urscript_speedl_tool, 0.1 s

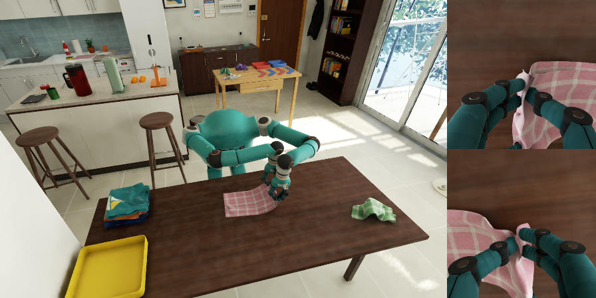R 216 887 914, -6 100 -2, 99 7 13, 0, tips 0 -11 144, 12 5 145, -12 6 145. L 235 884 806, -6 100 0, -99 -5 -13, 0, tips 0 11 146, 12 -4 147, -12 -6 147. Base. Camera 959, -3 58 82, 100 5 0

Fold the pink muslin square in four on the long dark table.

speedl(in_tool([-0.014, -0.127, -0.172, 0.29, -0.03, -0.43]), a=5) # right
rq_move(255) # right
set_thumb([0.000, 0.000, 0.000]) # right
set_index([0.000, 0.000, 0.000]) # right
set_middle([0.000, 0.000, 0.000]) # right
speedl(in_tool([0.003, 0.074, -0.176, -0.27, 0.09, -0.40]), a=5) # left
rq_move(255) # left
set_thumb([0.000, 0.000, 0.000]) # left
set_index([0.000, 0.000, 0.000]) # left
set_middle([0.000, 0.000, 0.000]) # left
set_base([0.000, 0.000, 0.00])
